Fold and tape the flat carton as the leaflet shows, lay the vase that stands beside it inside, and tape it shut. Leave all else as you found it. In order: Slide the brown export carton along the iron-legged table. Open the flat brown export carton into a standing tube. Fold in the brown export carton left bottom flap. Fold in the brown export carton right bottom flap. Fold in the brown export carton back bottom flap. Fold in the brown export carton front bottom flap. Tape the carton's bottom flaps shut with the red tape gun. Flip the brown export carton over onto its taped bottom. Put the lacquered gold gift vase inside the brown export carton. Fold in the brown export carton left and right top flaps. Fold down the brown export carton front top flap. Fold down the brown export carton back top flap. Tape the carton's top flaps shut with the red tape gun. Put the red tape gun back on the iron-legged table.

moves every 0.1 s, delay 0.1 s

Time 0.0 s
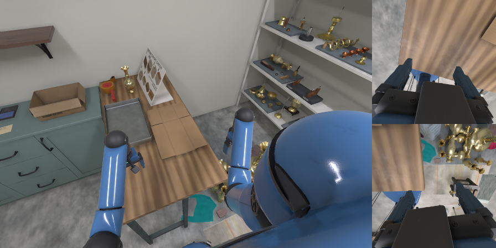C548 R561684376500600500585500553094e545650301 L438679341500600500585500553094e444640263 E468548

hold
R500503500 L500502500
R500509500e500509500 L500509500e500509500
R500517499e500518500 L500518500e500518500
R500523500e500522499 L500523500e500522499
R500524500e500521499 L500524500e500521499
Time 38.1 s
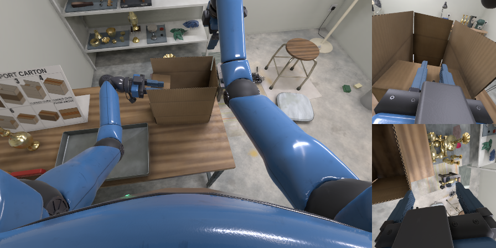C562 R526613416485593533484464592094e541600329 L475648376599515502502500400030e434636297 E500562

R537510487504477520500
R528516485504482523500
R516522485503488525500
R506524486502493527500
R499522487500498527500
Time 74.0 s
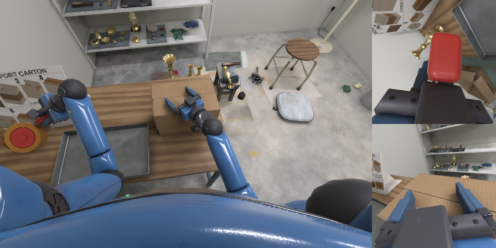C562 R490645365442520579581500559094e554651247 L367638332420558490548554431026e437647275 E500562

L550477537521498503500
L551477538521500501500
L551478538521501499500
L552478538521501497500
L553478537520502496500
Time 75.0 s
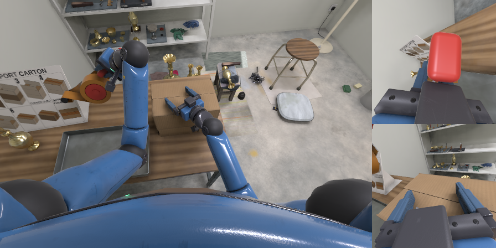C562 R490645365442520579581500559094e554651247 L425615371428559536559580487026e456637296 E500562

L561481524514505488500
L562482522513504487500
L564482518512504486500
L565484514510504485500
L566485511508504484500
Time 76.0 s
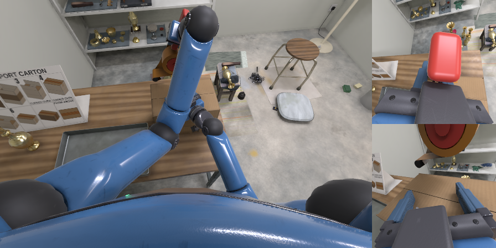C562 R489645365442520579581500559094e554651247 L493597386470568567593537504026e484620305 E500562

L553492492501500486500
L548493490500500487500
L544493488500500489500
L539494487499500490500
L536495487498499490500
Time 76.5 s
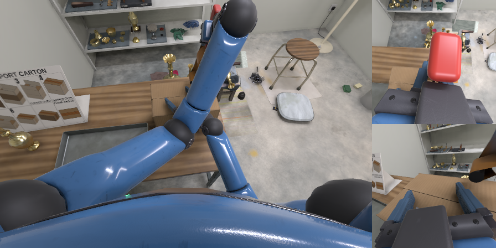C562 R489645365442520579581500559094e554651247 L521594381488573568599513505026e495613303 E500562

L534495487498499491500
L534495487498499491500
L534494487499499491500
L526495490499500493500
L512497495
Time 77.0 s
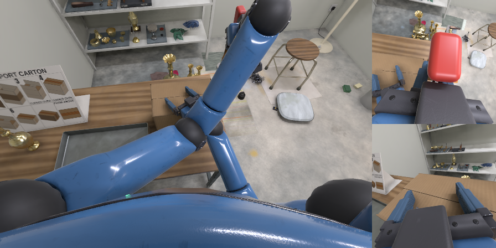C562 R489645365442520579581500559094e554651247 L541591373499576565600495507026e503607300 E500562

hold
hold
hold
L499499500501500499500
L501507500501499499500
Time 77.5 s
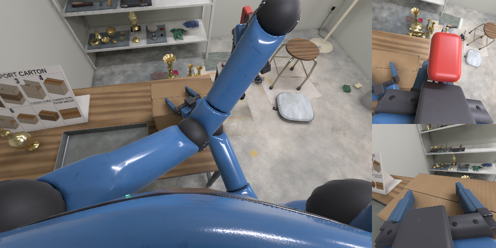C562 R490645365442520579581500559094e554651247 L544591372501577564600493506026e504606300 E500562

L504520500500498501500
L505529500500498503500
L504531501500498504500
R499506499 L502530501500499503500
R499508499 L501529500500499502500
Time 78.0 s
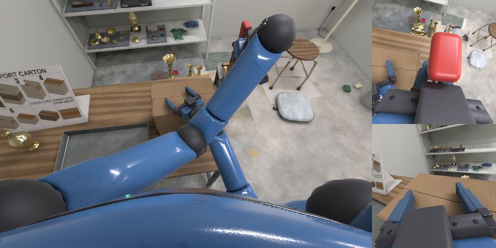C562 R489645365442520579581500559094e554651247 L546602372496576565599497509026e503612296 E500562

R499510499 L499528499500499502500
R499511499 L498526500500499502500
L496523500
L492517500
R499511499 L488510500
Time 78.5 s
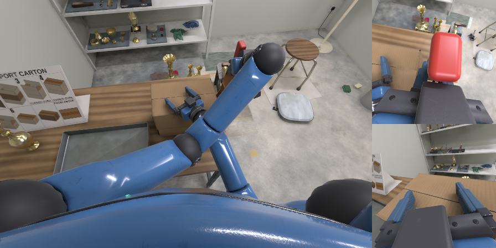C562 R489645366442519580581500559094e554651247 L545618372492576564599501511026e499619293 E500562

L486504499
L489495500
L493485501
L497477501
L498474501
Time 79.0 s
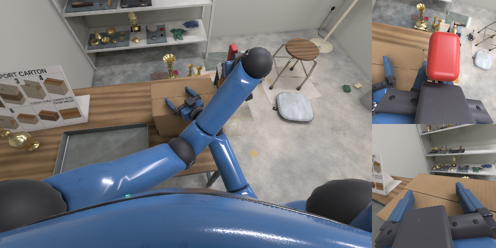C562 R489645365442518580581500559094e554651247 L540618372495576565599498511026e496622292 E500562

L497475501
L497476501
L496479501500501502500
L494482500500502501500
L491485500500502500500
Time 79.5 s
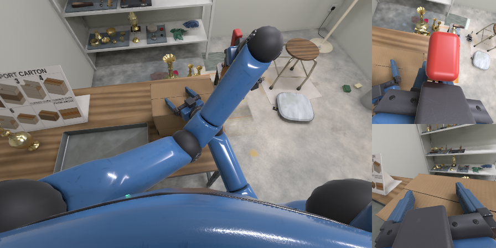C562 R489645365442518580581500559094e554651247 L540605372495576565599498510026e499616296 E500562

L490489500500501500500
L489494500500500498500
L486498500501500497500
L483500499501500496500
L480502499501500494500
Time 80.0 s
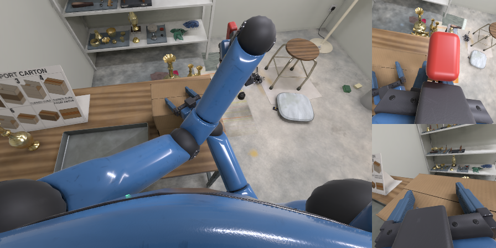C562 R489645365442518580581500559094e554651247 L535600371499576565600494508026e497617297 E500562

L474504499501500491500
L464504498501500488500
L467504498500500490500
L483504501
hold
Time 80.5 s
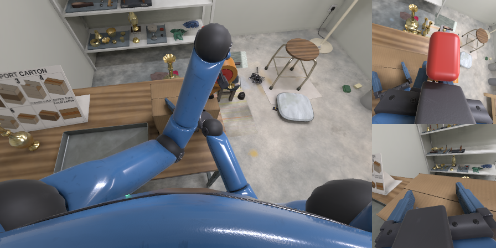C562 R489645366442518580581500559094e554651247 L520601369514573567597476507026e486626298 E500562

hold
R504504498497498498460
R507498495496496498460
R512496491497493498460
R517496487498490498500
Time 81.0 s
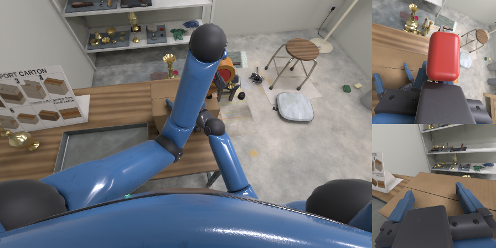C562 R491645364440521578579500561094e554651246 L519600369513573567597476507026e485626298 E500562

R520497485499489498460
R521497485499489499460
R521498485498489499460
R521499485498489498460
R518501487499490499464
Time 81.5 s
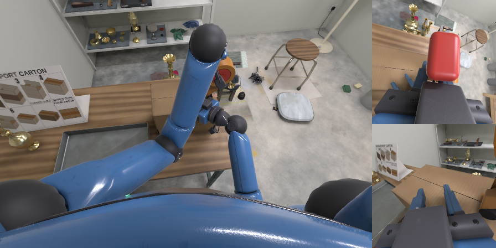C562 R502643356427525564566500575036e554651243 L519600369513573567597476507026e485626297 E500562

R514504490500492499500
R508510494499495499500
R503514498 L498503500500500500500
R500510500 L486505499500500496500
R500509500 L473507498500500492500
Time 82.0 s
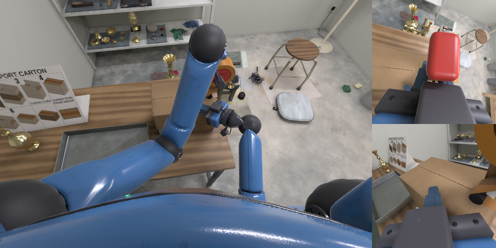C562 R508645351420526554556500583000e553651242 L519601369514573567597476507026e485626297 E500562

L467507499500500491500
L466508500500499492500
L466508499500499493500
L467507498500500493500
L468507499500500493500
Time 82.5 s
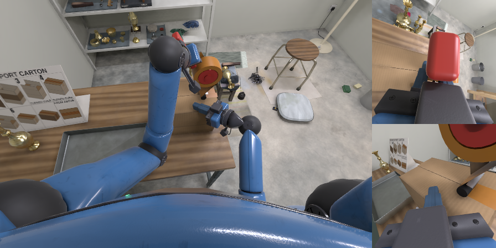C562 R508645351420525554556500583000e554651242 L503602367527568568590458506026e471634295 E500562

L467507499500499493500
L466506498500499494500
L466506498500500495500
L467506499500500496500
L467505498500499496500
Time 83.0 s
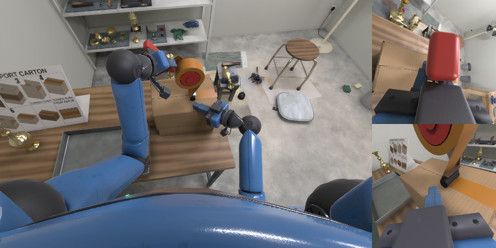C562 R508645351420525554556500583000e554651242 L485605365537562569583444505026e455640290 E500562

L467505498500499496500
L467505498500499496500
L467505498500500496500
L468505499500500497500
L470504499500499498500
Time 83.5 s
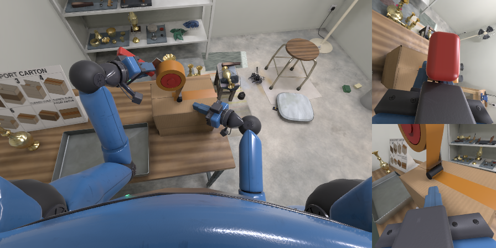C562 R508645351420525554556500583000e554651242 L466607363543557570577436505026e443644284 E500562

L471504498500499498500
L471504498500500498500
L470504499500500498500
L470504499500499499500
L471504499500499499500
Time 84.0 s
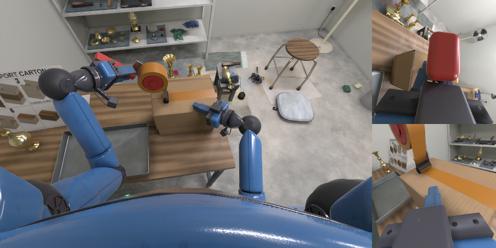C562 R508645351420525554556500583000e554651242 L450609361547553570572431504026e436645279 E500562

L471504499500500498500
L472504498500500498500
L475503499500499498500
L478504499500499496500
L482507499500499496500
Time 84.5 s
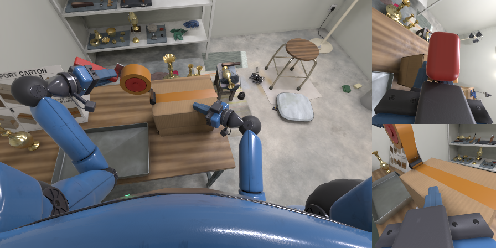C562 R508645351420525554556500583000e554651242 L434611359550550571568427504026e430645276 E500562

L486509499501499495500
L492509499501499495500
L496509499500498496500
hold
L500502500
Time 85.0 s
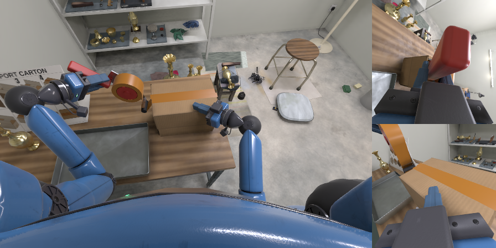C562 R508645351420525554556500583000e554651242 L428616358552546572563422505026e429647271 E500562

hold
hold
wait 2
L501499502501500498500
hold
hold
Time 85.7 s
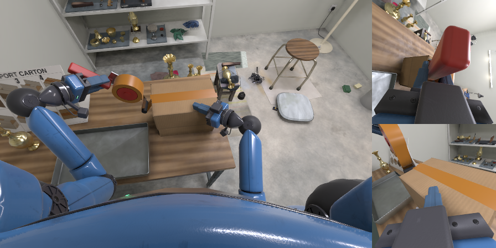C562 R508645351420525554556500583000e554651242 L428616358552545572562422504026e430647271 E500562

L501499501
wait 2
L503502501500499499500
L506506501
L507510501
L505514501
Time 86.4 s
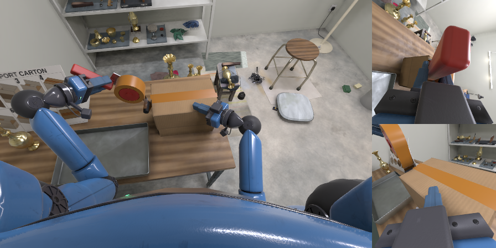C562 R508645351420525554556500583000e554651242 L429618358551545573562422505026e431647269 E500562

L503518501
L502520500
L502520501
L502520501
L501517501
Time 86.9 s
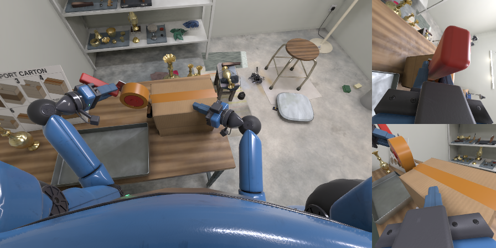C562 R508645351420525554556500583000e554651242 L431629358551545573562422505026e436649263 E500562

L500513501499499499500
L501503501499499504500
L501491501499500510500
L497485501498500510500
L491485500498500508500
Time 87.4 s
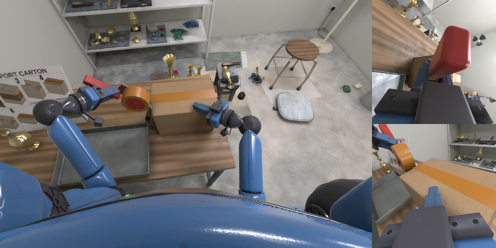C562 R508645351420525554556500583000e554651242 L431631358545552572570429507026e438650262 E500562

L484485499499500506500
L480486499500500504500
L487491500
L496497501
hold
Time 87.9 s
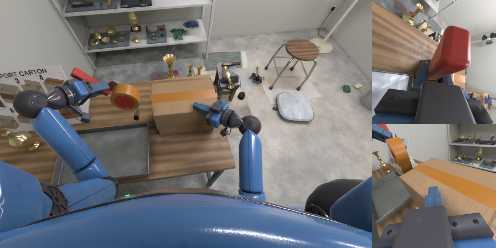C562 R509645351420525554556500583000e554651242 L423625357540557572576436508026e432648269 E500562

hold
hold
hold
L502481502501498498500
L503463504502495497500
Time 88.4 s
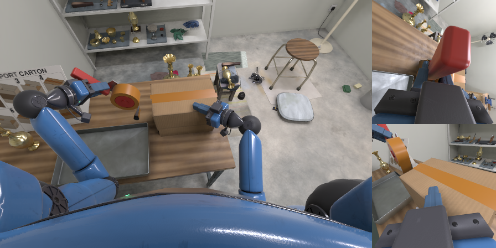C562 R508645351420525554556500583000e554651242 L423624358540557572576436508026e432648269 E500562

L504457505502494496500
L506459506503494496500
L511465506503496498500
L519472505502498499500
L529481505502500501500
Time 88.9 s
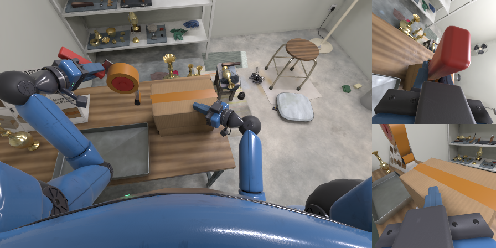C562 R508645351420525554556500583000e554651242 L428603360535552578573432512026e426643281 E500562

L537489506502501503500
L541493506502502504500
L540495506501503504500
L531501504501503503500
L521508503502502501500
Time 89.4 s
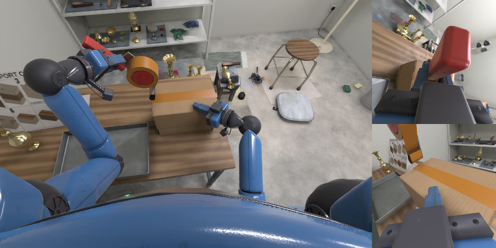C562 R508645351420525554556500583000e553651242 L447598362533553578578438508026e434641288 E500562

L510514502
L503516501501501499500
L498516500500501498500
L495514500500501497500
L489512500500501497500
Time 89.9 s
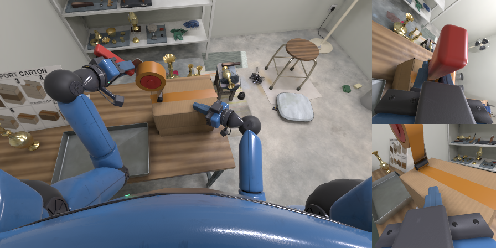C562 R508645351420525554556500583000e554651243 L451605363535550579577437505026e439645280 E500562

L484509500500500497500
L481507500499500497500
L480505499500500496500
L479504499500500496500
L480504500500499497500
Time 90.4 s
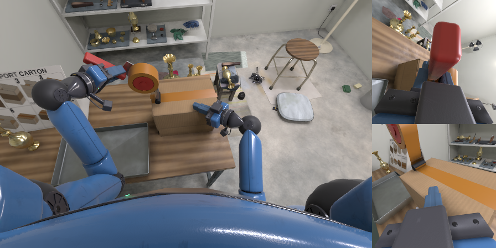C562 R508645351420525554556500583000e554651242 L441609361540546579571430505026e436647273 E500562

L480505500500499496500
L480505499499499494500
L479507499498498493500
L480508499498497492500
L488511498498495491500
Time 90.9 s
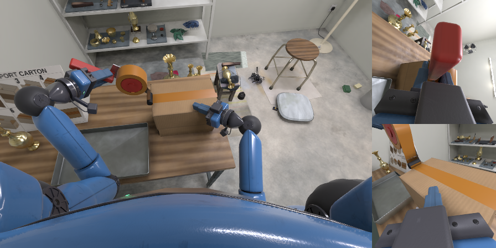C562 R508645351420525554556500583000e554651242 L430612360543543579563423507026e432647271 E500562

L497511497499494490500
L502509498499496492500
L505506500499498495500
L506509502499499495500
L505512502499499495500
